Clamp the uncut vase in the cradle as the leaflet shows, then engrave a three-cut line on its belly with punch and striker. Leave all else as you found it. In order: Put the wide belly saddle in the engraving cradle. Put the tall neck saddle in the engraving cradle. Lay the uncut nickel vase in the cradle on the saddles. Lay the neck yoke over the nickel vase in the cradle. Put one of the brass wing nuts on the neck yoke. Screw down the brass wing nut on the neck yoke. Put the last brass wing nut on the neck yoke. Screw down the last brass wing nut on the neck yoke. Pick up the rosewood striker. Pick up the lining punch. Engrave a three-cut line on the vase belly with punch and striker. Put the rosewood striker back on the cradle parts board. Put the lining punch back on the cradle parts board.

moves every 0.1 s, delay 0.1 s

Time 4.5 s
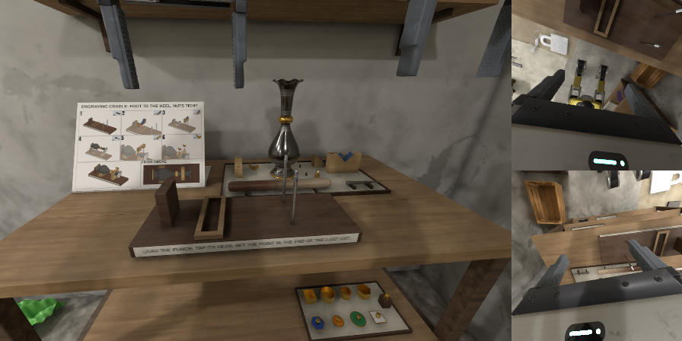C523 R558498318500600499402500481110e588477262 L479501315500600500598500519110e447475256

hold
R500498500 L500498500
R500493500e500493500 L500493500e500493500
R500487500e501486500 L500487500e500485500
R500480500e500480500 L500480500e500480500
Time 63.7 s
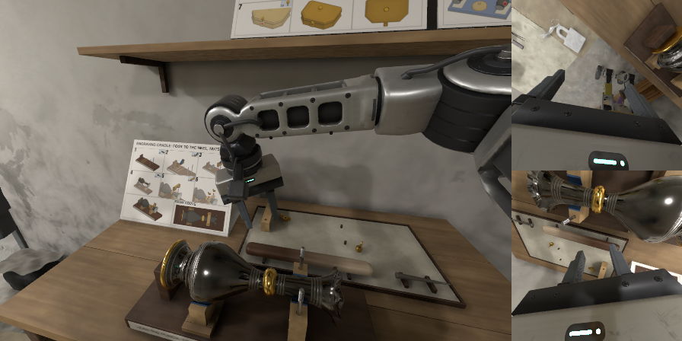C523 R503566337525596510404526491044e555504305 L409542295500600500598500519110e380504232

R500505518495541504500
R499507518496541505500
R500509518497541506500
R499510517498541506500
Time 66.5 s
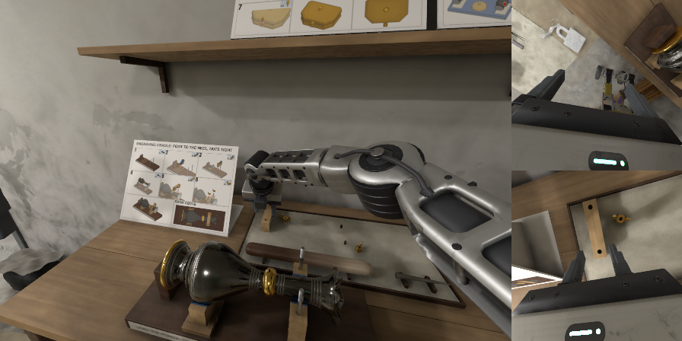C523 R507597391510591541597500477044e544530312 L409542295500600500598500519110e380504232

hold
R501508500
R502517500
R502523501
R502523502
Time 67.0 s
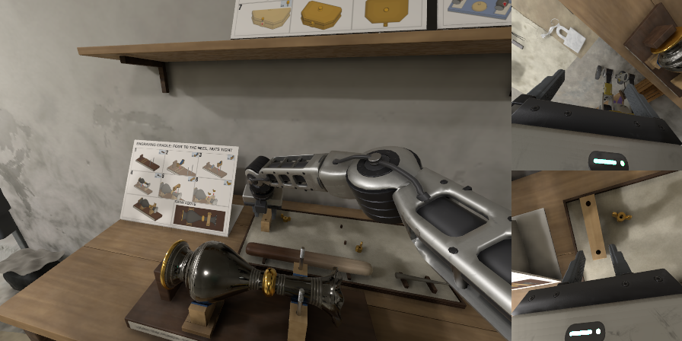C523 R508602391510591541597500477044e544532312 L409542295500600500598500519110e380504232

R501521502e498519501
R501516503
R501510502
hold
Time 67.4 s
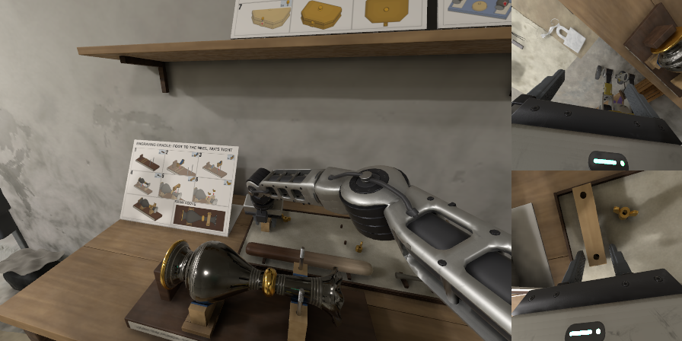C523 R508610392510591541597500477044e543539313 L409542295500600500598500519110e380504232

hold
R500499500500500500460
R500500500500500500460
R500500500500500500460
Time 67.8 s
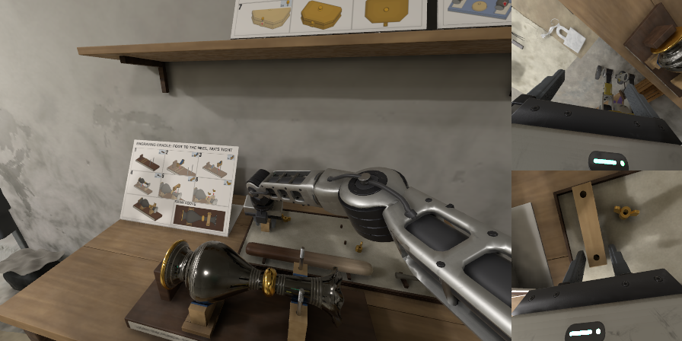C523 R508610392510591541597500477029e542540313 L409542295500600500598500519110e380504232

R500500500500500500490
R500500500500500500490
R500500500500500500490
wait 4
R500488500
R500476498
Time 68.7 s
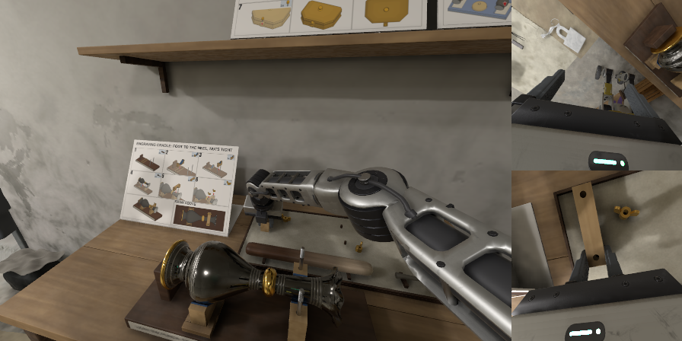C523 R508610392510591541597500477027e542540313 L409542295500600500598500519110e380504232

R499465487
R498463473
R498467459
R498474449
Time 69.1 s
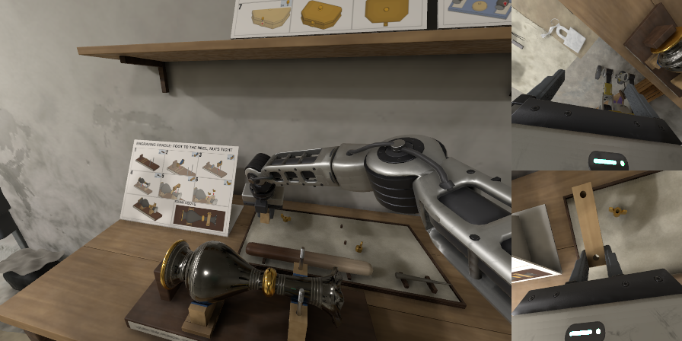C523 R508596384510590542597500477027e549528312 L409542295500600500598500519110e380504232

R497477444
R496478443e518466487
R496478443e514469486
R497478443e512472486
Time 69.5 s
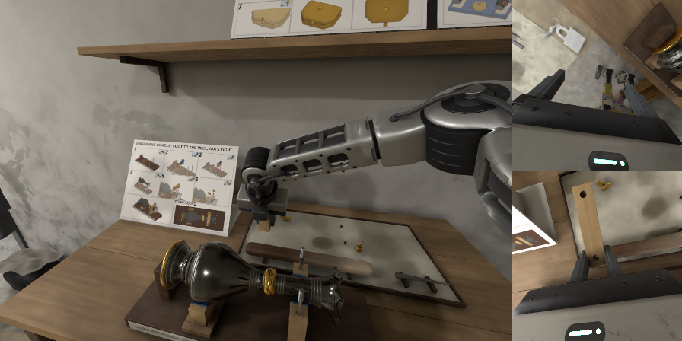C523 R506586361510590542597500477027e560512308 L409542295500600500598500519110e380504232

R497478443e510475486
R496479443e507476486
R496479444e504477485
R496478444e501477484
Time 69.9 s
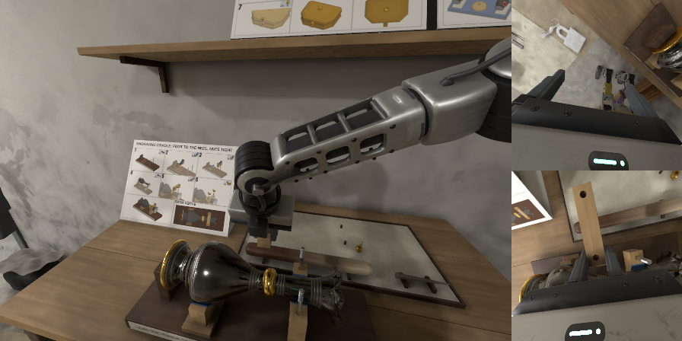C523 R505577337510590542597500477027e565501302 L409542295500600500598500519110e380504232

R496479446e499479485
R497481451e497481486
R498486462e497486489
R498491474e497491492
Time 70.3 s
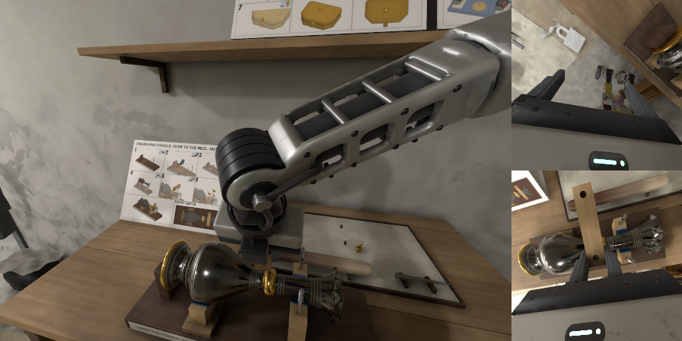C523 R503568315510590542597500477027e565492295 L409542295500600500598500519110e380504232

R498495487499500500500e498495496
hold
R500500500
hold
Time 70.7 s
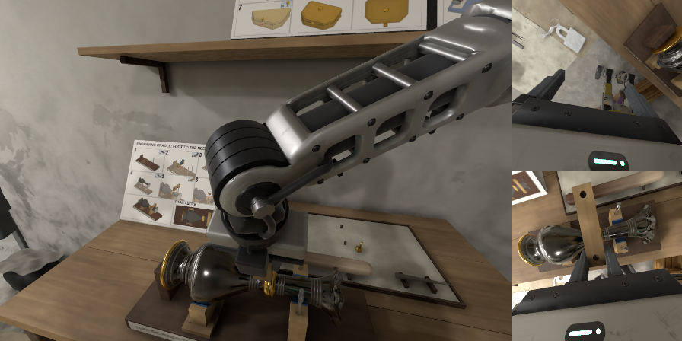C523 R503566310510591541597500477027e564489293 L409542295500600500598500519110e380504232

hold
hold
R509500497
R520501494
R530502493
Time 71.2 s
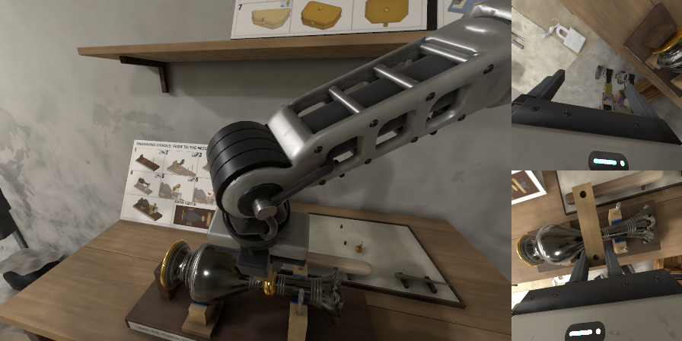C523 R504566310510591541597500477027e566489293 L409542295500600500598500519110e380504232

R532503492
R525508494
R515511497
R506508498
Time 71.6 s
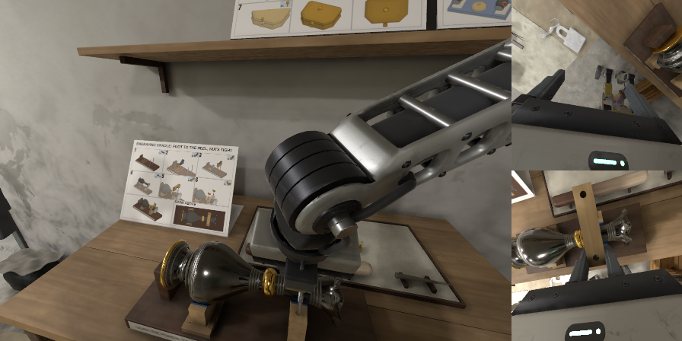C523 R516568307509591541597500477027e577491290 L409542295500600500598500519110e380504232

hold
hold
hold
hold
R500502501501499500500
